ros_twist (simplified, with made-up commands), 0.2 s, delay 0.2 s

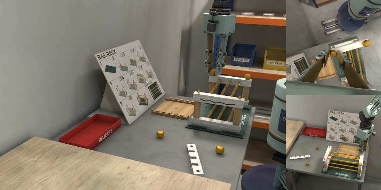R 449 -279 972, 0 0 -100, 7 100 0, 36. Base. Camera 1700 452 1316, -69 -65 -32, -69 72 3

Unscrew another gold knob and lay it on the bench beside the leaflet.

twist: {linear: {x: -0.001, y: 0.001, z: 0.002}, angular: {x: 0.00, y: 0.00, z: -1.51}}
gripper: {position: 0.036}
cmd_vel: {linear: {x: 0.000, y: 0.000}, angular: {z: 0.00}}
